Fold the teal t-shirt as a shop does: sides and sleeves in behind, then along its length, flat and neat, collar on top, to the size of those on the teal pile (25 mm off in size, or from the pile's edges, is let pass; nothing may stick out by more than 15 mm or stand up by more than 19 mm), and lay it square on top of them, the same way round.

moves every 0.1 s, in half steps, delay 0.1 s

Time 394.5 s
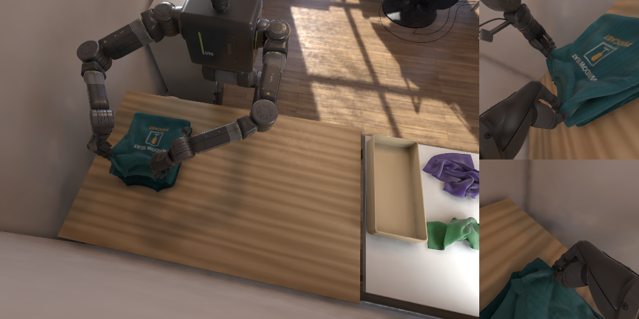C566 R359734357518597484402518498000t515540625i523553627m502549626r488547621l472549609e353682441 L421734342493599485599505486000t516464626i521449626m509449627r487453622l472451609e519686374

R498480501487500500500 L506480499488500502500
R501482502488502499500 L505482497488500502500
R501484502489502501500 L505486497488500502500
R500486500491502500500 L506488499489500501500
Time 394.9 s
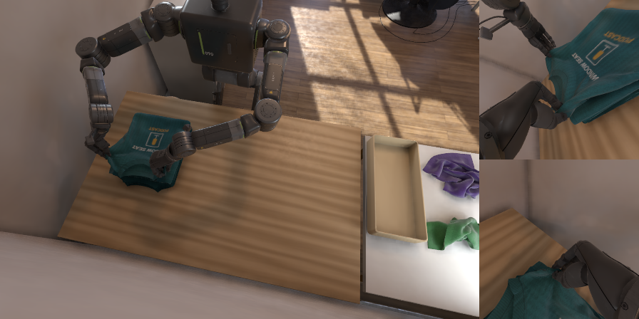C566 R359731357518595475402517497000t515540625i523553627m502549626r488547621l472549609e351681445 L422731341492597476599505486000t516464626i521449626m509449627r487453622l472451609e522683374

R500488500491500500500 L504488498491500500500
R500490500493500499500 L504490498494500501500
R501494502496500500500
hold
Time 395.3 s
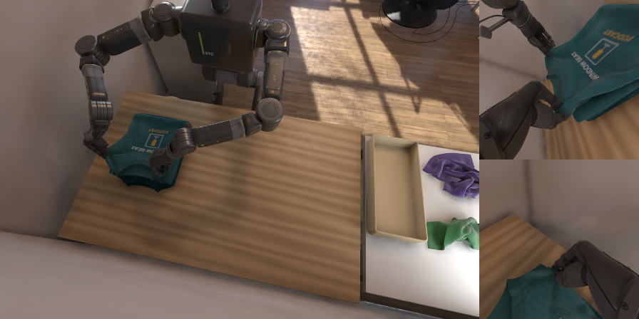C566 R358729357517594469402517496000t515540625i523553627m502549626r488547621l472549609e350681448 L422729340491595471599505486000t516464626i521449626m509449627r487453622l472451609e524682373

hold
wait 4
R501498502501500497500 L504498503499502503500
R501498502502500495500 L504500500501502506500
R501500502501498493500 L504500500503504510500
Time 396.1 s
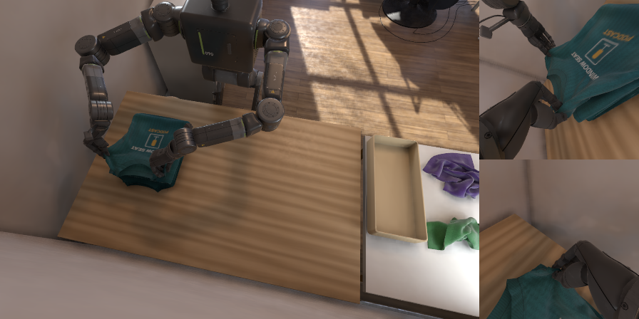C566 R358729357518594470402518496000t515540625i523553627m502549626r488547621l472549609e350681448 L422729340490595470599506485000t516464626i521449626m509449627r487453622l472451609e524683373

R500502500501498493500 L504502500504504512500
R500504500502498490500 L505504502505504513500
R500504500502498490500 L504504500505504513500
R500504500502498490500 L504506500504506516500
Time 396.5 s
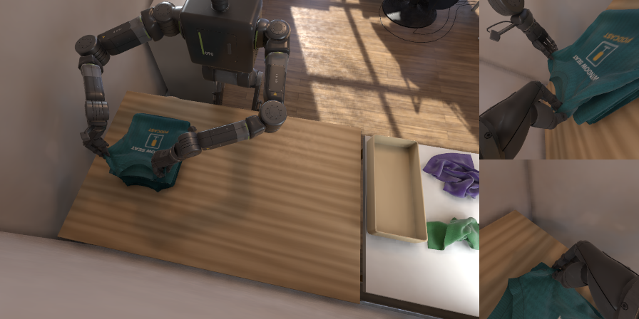C566 R358730356524593471403524495000t515540625i523553627m502549626r488547621l472549609e350681448 L423730340482595474597514483000t516464626i521449626m509449627r487453622l472451609e527687374

R500506500502496487500 L504506500504506516500
R500508500502496487500 L504508500504506516500e513526507
R498508501502498487500 L504510500505506518500
R500508500502498487500 L506510499505506518500
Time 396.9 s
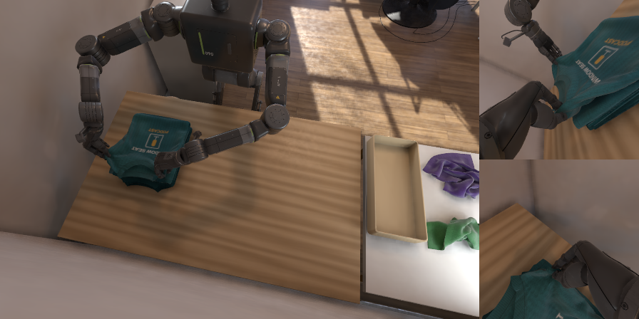C566 R358733356534590474406534494000t515540625i523553627m502549626r488547621l472549609e350682449 L423732339468592478594527479000t516464626i521449626m509449627r487453622l472451609e531694375

R500510500502498487500 L506512499507506517500
R502512499505498488500 L504512500508506516500
R502512499505498488500 L502514499508506516500
R502510499506498490500 L502512499507504514500
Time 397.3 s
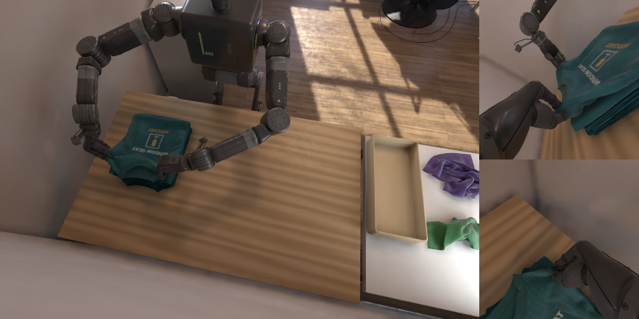C566 R358735356542588476409542493000t515540625i523553627m502549626r488547621l472549609e350683448 L423735339458589484589538477000t516464626i521449626m509449627r487453622l472451609e531701377

R502510499506498490500 L504512500508504511500
R502510499504500491500 L504512500508504511500
R501510502505500493500 L503514501507504512500
R501510502503500494500 L502510499506502511500
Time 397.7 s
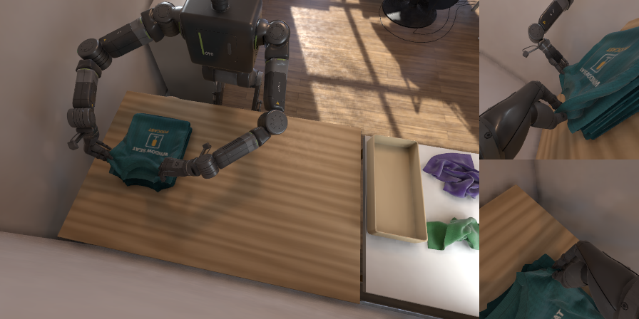C566 R358738356549585480413549494000t515540625i523553627m502549626r488547621l472549609e351684446 L423738339449585491585548477000t516464626i521449626m509449627r487453622l472451609e530707380

R503508501502500495500 L502506499504502507500
R503504501 L503504501
R503498501502500499500 L502500504501500502500
hold
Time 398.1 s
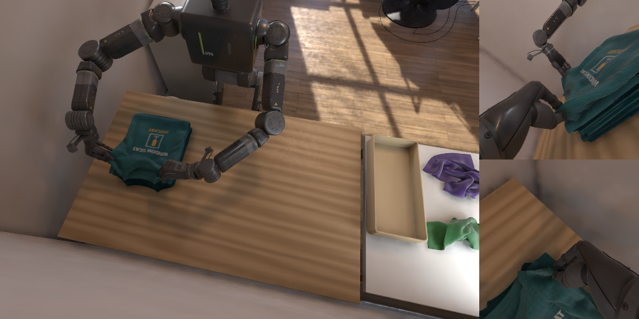C566 R358740356552583482415552495000t515540625i523553627m502549626r488547621l472549609e352685445 L422740339444583494581553477000t516464626i521449626m509449627r487453622l472451609e528710382

hold
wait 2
R503498501 L504498500
R505498502 L508500498503502501500
R507498501 L510502497504502503500
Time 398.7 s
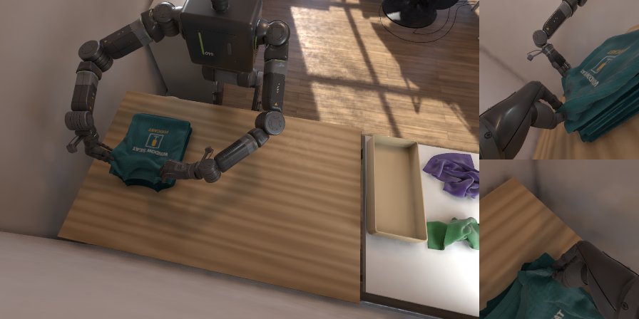C566 R358740355552583482415553496000t515540625i523553627m502549626r488547621l472549609e352685445 L422740339444583494581554477000t516464626i521449626m509449627r487453622l472451609e528710382

R507498501 L508504498504500503500
R509498500 L511504499504500503500
R509500500502500499500 L512504498505500504500
R509500500 L512506498505500504500
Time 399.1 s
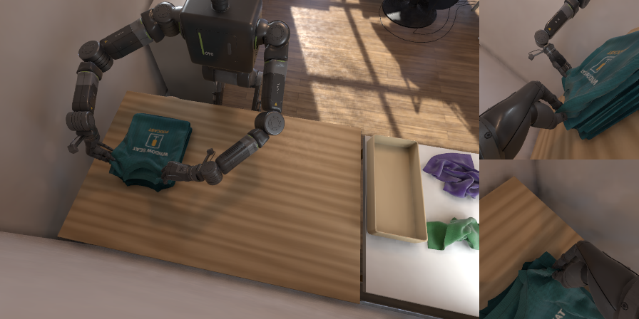C566 R359740355552583482415553496000t515540625i523553627m502549626r488547621l472549609e352685445 L424741338443582497580555478000t516464626i521449626m509449627r487453622l472451609e528711383

R511498499 L510508497504502503500
R511498499501498502500 L510506497504502503500
R510498497 L511506499505500504500
R508498498502500499500 L512508498506500503500
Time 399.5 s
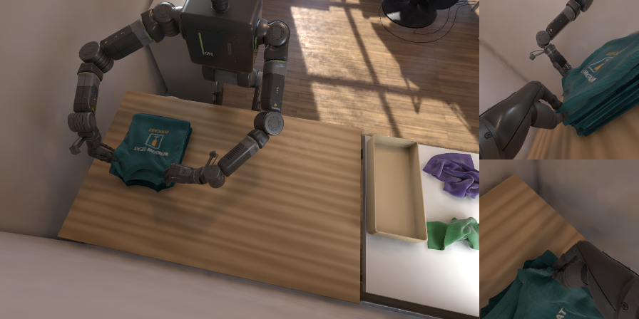C566 R361741355553584484415553496000t515540625i523553627m502549626r488547621l472549609e353685444 L426743337441580500579558479000t516464626i521449626m509449627r487453622l472451609e527712383

R509498500 L512508496
R509498500503500501500 L508506498503500501500
R509498500 L507504501504500503500
R507498501 L507504501504500503500
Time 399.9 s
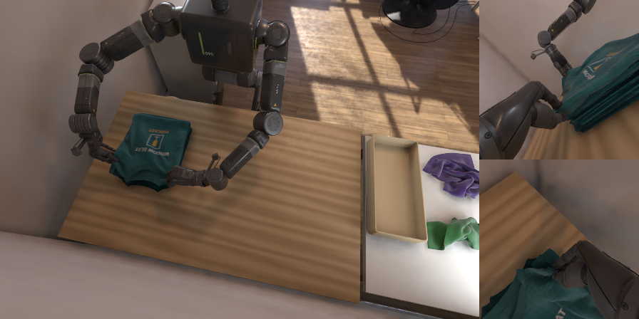C566 R362741354553584485415553497000t515540625i523553627m502549626r488547621l472549609e354685442 L427745336439579503578560481000t516464626i521449626m509449627r487453622l472451609e526713384

R507498501 L506504499503500501500
R504498500
L503498501
hold
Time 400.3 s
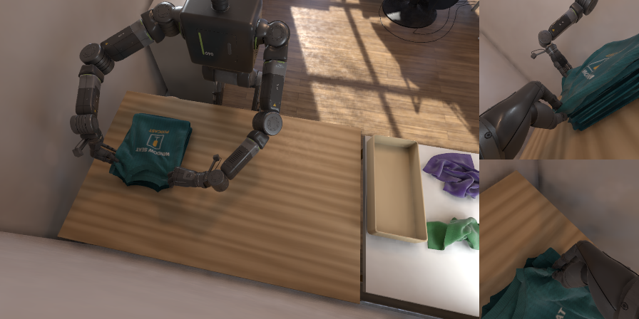C566 R363741354552584485415553497000t515540625i523553627m502549626r488547621l472549609e354685442 L428746336439579505577561483000t516464626i521449626m509449627r487453622l472451609e526713384

hold
hold
hold
R504496503
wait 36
R501498502502500499500 L501498502
R498498501 L499496503
R496498502502502499500 L497496504
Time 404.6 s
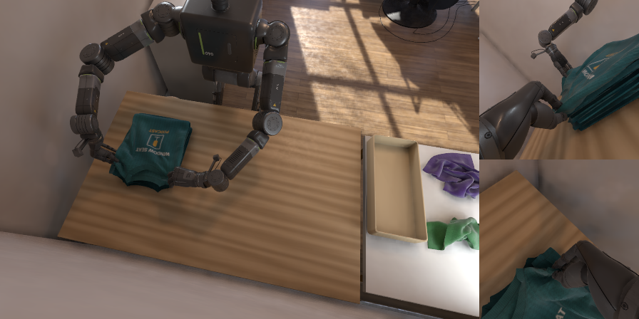C566 R363741354553584486415553497000t515540625i523553627m502549626r488547621l472549609e354685441 L428746336439579505577561483000t516464626i521449626m509449627r487453622l472451609e526713384

R495498503 L496496505
R495500503501500497500 L495498503
R493500504501500497500 L495496503
R493502504 L493496504
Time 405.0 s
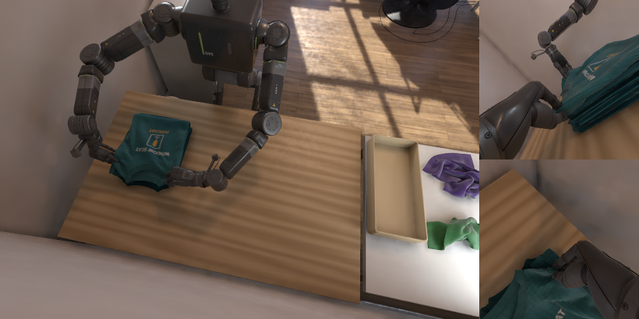C566 R362741354554583486416554498000t515540625i523553627m502549626r488547621l472549609e354685441 L427746337439579505577561483000t516464626i521449626m509449627r487453622l472451609e525713384

R493502504502502499500 L494496506
R493502504503502496500 L494496506
R492502502503500496500 L491496505
R492504502504500498500 L491496505
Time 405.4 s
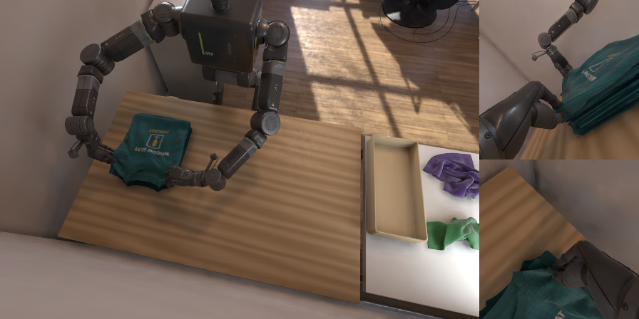C566 R360742355555582487417556500000t515540625i523553627m502549626r488547621l472549609e354686441 L425746337439579505577561483000t516464626i521449626m509449627r487453622l472451609e523713384

R493504504 L493496504
R493502504502502499500 L493496504
R491502505501502497500 L494496506
R493502504 L494496506
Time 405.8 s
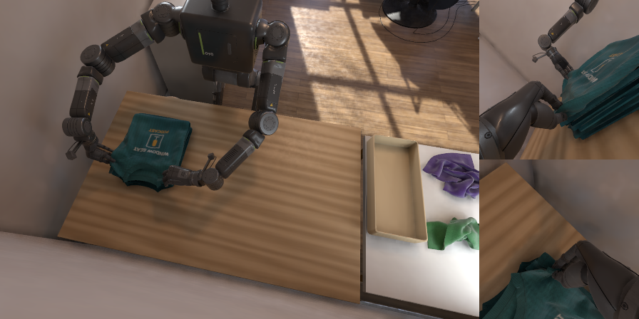C566 R358744355556582488418557501000t515540625i523553627m502549626r488547621l472549609e355686440 L423746338439579505577561483000t516464626i521449626m509449627r487453622l472451609e522713384

R493504504502500499500 L495496503
R495502503502500499500 L495496503
R496502502502500499500 L496496505
R496502502502502499500 L497496504
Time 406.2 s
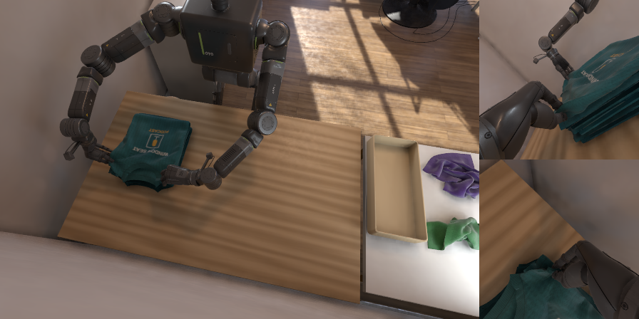C566 R356745356558581489419558502000t515540625i523553627m502549626r488547621l472549609e355686440 L421745338439579505577561483000t516464626i521449626m509449627r487453622l472451609e520712385

L497498504
R501500502
R501498502
hold
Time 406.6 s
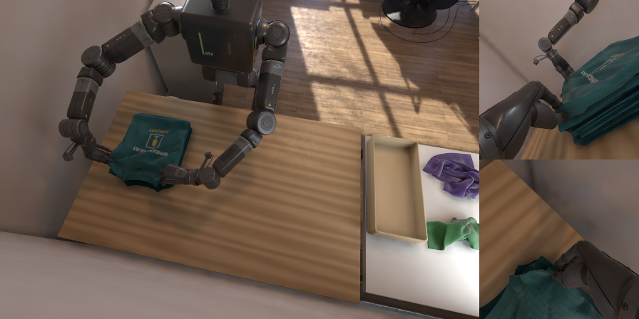C566 R355746356558581489419559503000t515540625i523553627m502549626r488547621l472549609e355687440 L420745339439579505577561483000t516464626i521449626m509449627r487453622l472451609e520712385

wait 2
R505496502
R507496501
R507498501
R510498502 L503498501
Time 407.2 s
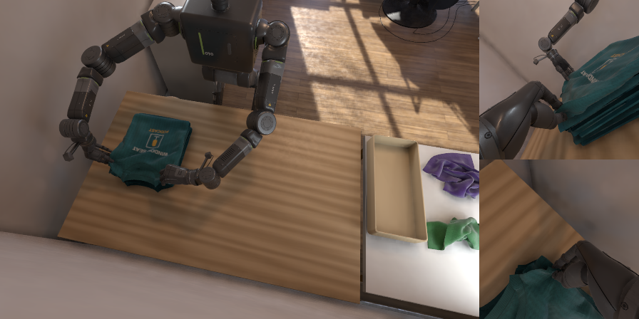C566 R355746356558581489419559503000t515540625i523553627m502549626r488547621l472549609e355687440 L420745338439579505577561483000t516464626i521449626m509449627r487453622l472451609e520712385

R512498501
R512496501 L504498503
R512496501
R512496501 L504500503e501496497
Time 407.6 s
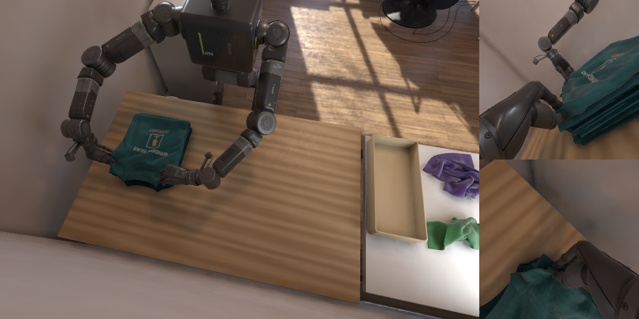C566 R357746355558581489419559503000t515540625i523553627m502549626r488547621l472549609e355687440 L420745338439579505577561483000t516464626i521449626m509449627r487453622l472451609e520713385

R512498501 L504500503e501494497
R511498499
R509498500
R507496501
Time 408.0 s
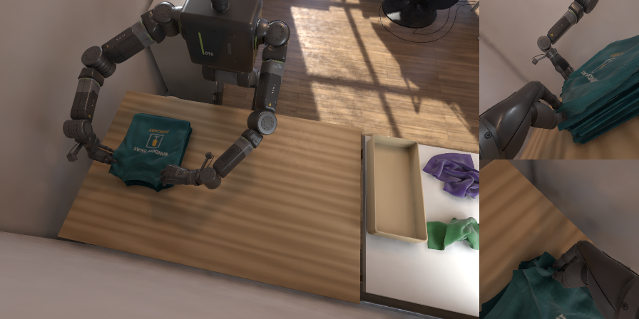C566 R359746355558581489419559503000t515540625i523553627m502549626r488547621l472549609e356687439 L420746338439579505577561483000t516464626i521449626m509449627r487453622l472451609e520712384

R505496502
L504498503
hold
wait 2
R499498503
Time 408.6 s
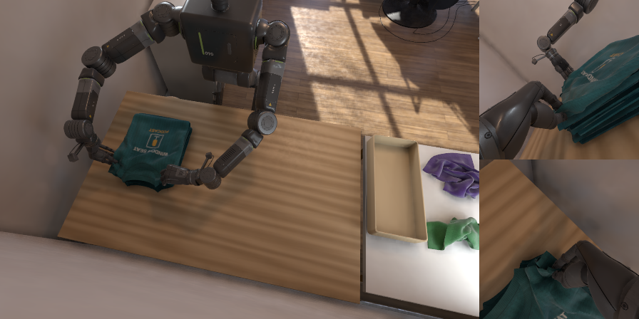C566 R359746355558581489419559503000t515540625i523553627m502549626r488547621l472549609e356687439 L421746339439579505577561483000t516464626i521449626m509449627r487453622l472451609e520712384

R497498504
R495496503
R495496503
R496496502
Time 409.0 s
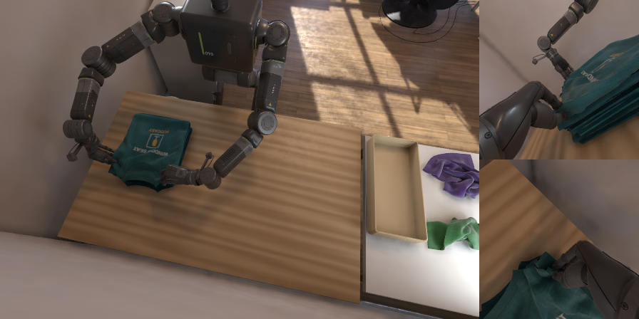C566 R358746355558581489419559503000t515540625i523553627m502549626r488547621l472549609e355687440 L421746339439579505577561483000t516464626i521449626m509449627r487453622l472451609e520712384

R496498502
hold
hold
hold
R504496503t504533483i496478490m503491495r500502501l500502500 L501496502t504463481i498520490m496512493r500498500l500499500
